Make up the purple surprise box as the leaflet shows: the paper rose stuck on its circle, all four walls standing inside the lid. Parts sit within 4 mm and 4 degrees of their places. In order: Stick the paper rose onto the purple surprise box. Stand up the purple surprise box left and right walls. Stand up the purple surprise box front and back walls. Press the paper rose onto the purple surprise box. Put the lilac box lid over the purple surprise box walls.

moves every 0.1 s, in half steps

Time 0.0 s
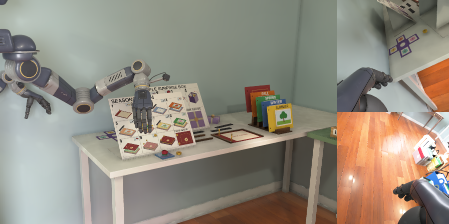C513 R478589577508599509503508400096t515488623i521606624m504606625r487607622l472604602e404571613 L332601671507600499425505434096t515512623i521394624m504394625r487393622l472396602e266603617

R498498499 L498500499
hold
R501498498499502496500
R505498495496504493500
R506498490495506489500
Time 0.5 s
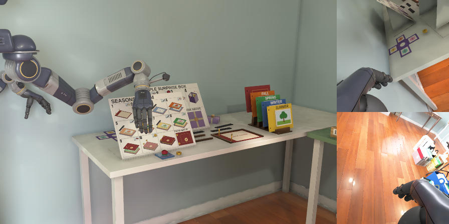C513 R479589577512599507501506400096t515488623i521606624m504606625r487607622l472604602e404572613 L332601671507600499425505434096t515512623i521394624m504394625r487393622l472396602e266603616

R509498487492508485500
R513496484491510480500
R516492481489510474500
R520490480488512470500
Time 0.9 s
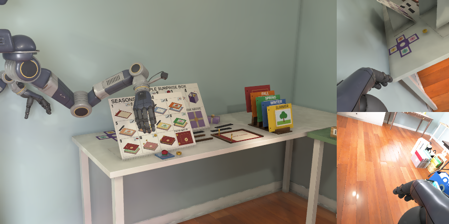C513 R483588573529596498494499400096t515488623i521606624m504606625r487607622l472604602e402575612 L332601671507600499425505434096t515512623i521394624m504394625r487393622l472396602e266603616

R524488481487512466500
R526482481488512460500
R525478483489512455500
R526474487490510451500
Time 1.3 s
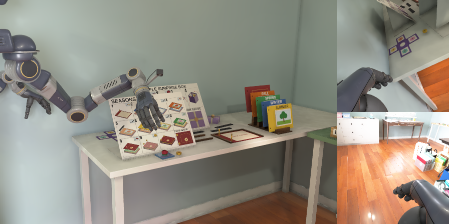C513 R491583569556582486483494402096t515488623i521606624m504606625r487607622l472604602e398580609 L332601671507600499425505434096t515512623i521394624m504394625r487393622l472396602e266603616

R527468491490508447500
R526462497491504442500
R524458506495500439500
R520454515498494436500
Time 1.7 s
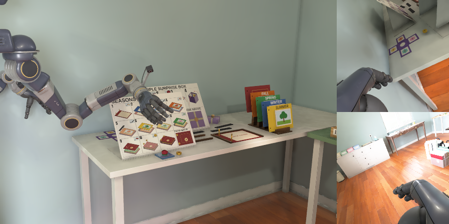C513 R498574569585549481480498402096t515488623i521606624m504606625r487607622l472604602e393588605 L332601671507600499425505434096t515512623i521394624m504394625r487393622l472396602e266603617

R517452525502488435500
R513450536506482434500
R508452546510476435500
R502452555513468437500
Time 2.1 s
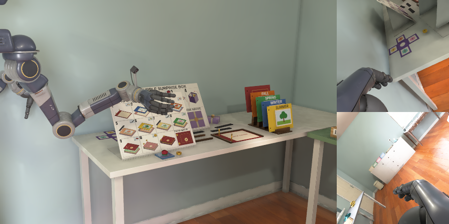C513 R502561578600503497497509400096t515488623i521606624m504606625r487607622l472604602e386595597 L332601671507600499425505434096t515512623i521394624m504394625r487393622l472396602e266603617

R497456567516458440500e464528464
R492462574519450446500e466526463
R489472579519444452500e471524458
R490484575513440464500e477520458
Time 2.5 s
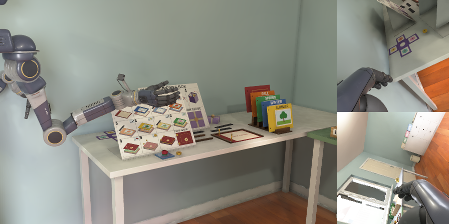C513 R500553597587464533540515410096t515488623i521606624m504606625r487607622l472604602e379601589 L332601671507600499425505434096t515512623i521394624m504394625r487393622l472396602e266603617

R494500566506440476500e485514465
R501514553499444488500
R507530542493450498500
R512540532486456503500
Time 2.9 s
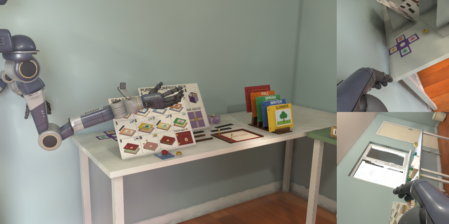C513 R500557610564459565574510433096t515488623i521606624m504606625r487607622l472604602e377603582 L332601671507600499425505434096t515512623i521394624m504394625r487393622l472396602e266603617

R515548525479460507500
R515554525474460511500e520498491
R512556530470460512500e530496486
R505550536465460509500e535492485
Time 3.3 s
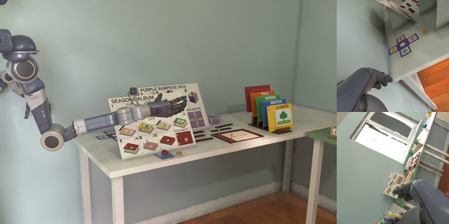C513 R502570618542479588590506458096t515488623i521606624m504606625r487607622l472604602e381603579 L332601671507600499425505434096t515512623i521394624m504394625r487393622l472396602e266603617

R497542546457458503500e543490483
R492536550450456496500e552486478
R487532545446458491500e555482473
R484528535447460487500e554480470
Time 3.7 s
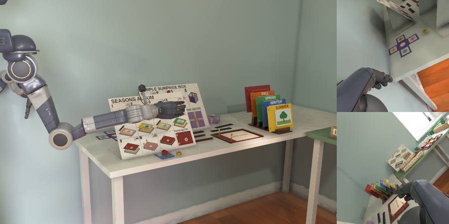C513 R499579629512514598599492489096t515488623i521606624m504606625r487607622l472604602e392600575 L332601671507600499425505434096t515512623i521394624m504394625r487393622l472396602e266603616

R484532519449462486500e551480466
R484536502451466488500e547480465
R483538490454468489500e540478463
R484540479456470491500e536478462
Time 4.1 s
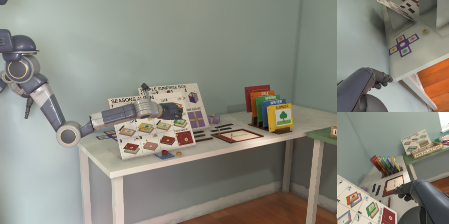C513 R495590629490548587597485520096t515488623i521606624m504606625r487607622l472604602e401595567 L332601671507600499425505434096t515512623i521394624m504394625r487393622l472396602e266603617

R486542469459474494500e530480463
R484542463462478495500e524482465
R485540458466478496500e520482466
R487536456471480499500e519482468
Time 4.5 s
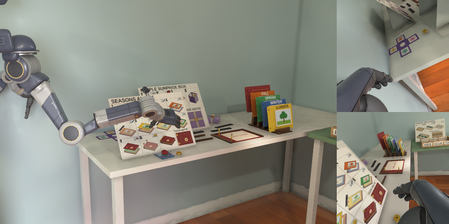C513 R492600619478570567591491540096t515488623i521606624m504606625r487607622l472604602e407591559 L332601670507600499425505434096t515512623i521394624m504394625r487393622l472396602e266603617

R487528458473484501500e515484471
R488524462478488502500e511488477
R489520466484490500500e508490482
R491514473488492501500e507492486
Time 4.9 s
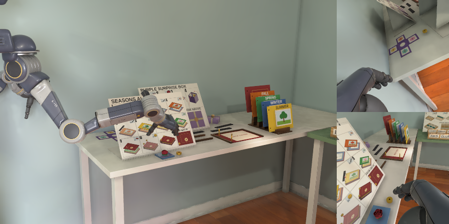C513 R489606611471579554587498549096t515488623i521606624m504606625r487607622l472604602e409589553 L332601670507600499425505434096t515512623i521394624m504394625r487393622l472396602e266603617

R494508483492496500500e506494490
R496502491494498500500
R497498497498498500500
hold
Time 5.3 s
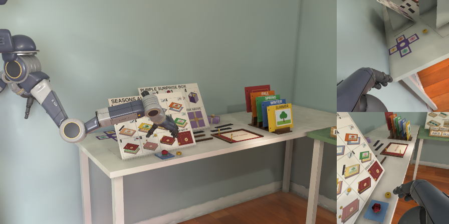C513 R489607609470581550586500551096t515488623i521606624m504606625r487607622l472604602e410588552 L332601670507600499425505434096t515512623i521394624m504394625r487393622l472396602e266603616

hold
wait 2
R496496501
R494496501
hold
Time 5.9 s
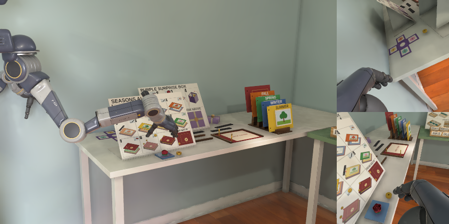C513 R488607609470581551586500551096t515488623i521606624m504606625r487607622l472604602e410588552 L332601670507600499425505434096t515512623i521394624m504394625r487393622l472396602e266603616

hold
R498498499
Ri499500500m500496500
Ri498500500m500476497r500484501l500495502
Ri496500500m501450480r500456492l502471507
Ri495500500m502446456r502439465l506443491
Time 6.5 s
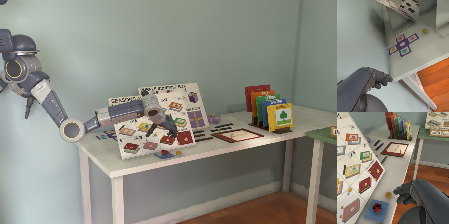C513 R488607609470581551586500551088t515488623i519606624m504577620r487585622l472594607e410588552 L332601670507600499425505434096t515512623i521394624m504394625r487393622l472396602e266603616

Rm502468457r503454448l507443463
Rm501489475l504469455
Rr501497482l500493469
Rm500499495l500500490
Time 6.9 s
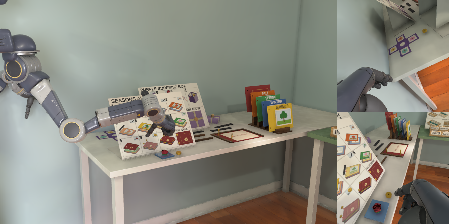C513 R488607609470581551586500551071t515488623i515604624m506544578r490539570l478538564e410588552 L332601670507600499425505434096t515512623i521394624m504394625r487393622l472396602e266603616

Rr500501496l501501495
Li499500500m500504500
Rl500500499 Li498500500m500524497r500516501l500505502
Rr500500499l500500499 Li496500500m501550480r500543492l502529507
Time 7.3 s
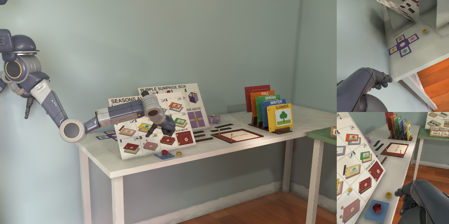C513 R488607609470581551586500551071t515488623i515604624m506544574r490540567l479539560e410588552 L332601670507600499425505434096t515512623i520394624m504403625r487398622l472397603e266603616

Rl501500500 Li495500500m502554456r502561465l506557491
Rl501500500 Lm502532457r503546448l507557463
Lm501511475l504531455
Ll500507469
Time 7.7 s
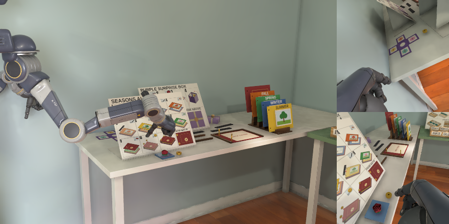C513 R488607609470581551586500551071t515488623i515604624m506544574r490540566l479539560e410588552 L332601670507600499425505434072t515512623i515396624m506455579r490460573l479462572e266603616

Lm500501495l500500490
R498498500t500502501i500498501 Lr500499496l501499495
R503508520t500511501i500489501
R511522543t500512501i500488501 Lr500500498l501500499
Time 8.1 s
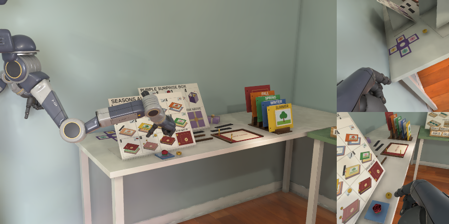C513 R489608611470581551586500551066t515490624i515599626m506544574r490540566l479539560e410588553 L332601670507600499425505434071t515512623i515396624m506456574r490460567l479461560e266603616

R514540556t500513501i500488500 Lr500500499l500500499
R515552560i500490500 Ll499500500
R513562559500502498500i500489500 Ll500499500
R510566555t500503498i500489500
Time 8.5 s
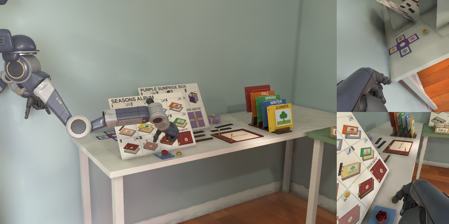C513 R493619623470581550586501551044t515504625i515583626m506544574r490540566l479539560e413586560 L332601671507600499425505434071t515512623i515396624m506456574r490460566l478461560e266603616

R504568547t500508499i500496499 Ll501500500
R501566535t500510500i500496500
R498556523t500501500i500499500
R496540516t500501500i500494500m500500499r500500498l500500499
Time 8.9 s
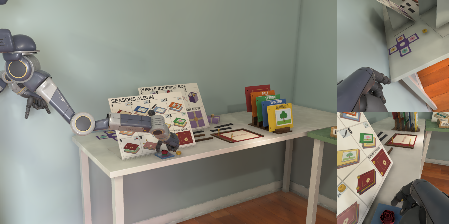C513 R494634632470581550586500551033t515512625i515577625m506544574r490540566l479539560e414585566 L332601671507600499425505434071t515512623i515396624m506456574r490460566l479461560e266603616

R496522507t500503500i500499500m500500501r500500499l499500500
Rm500500501
Rt500505500r500500501
Rt500502500i500498500m500500499l501500500
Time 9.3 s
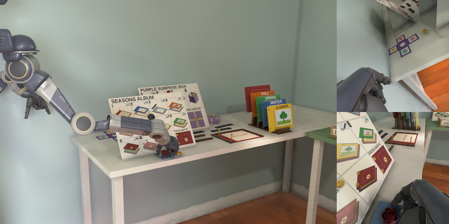C513 R493637633471581551586500550029t515516625i515576625m506544575r490540566l478539560e414585567 L332601670507600499425505434071t515512623i515396624m506456574r490460566l479461560e266603616

Rt500502500m500500499
Rt500510500i500489500m500499500
Rt500512500i500495500m500500501
Rt500511500i500494500
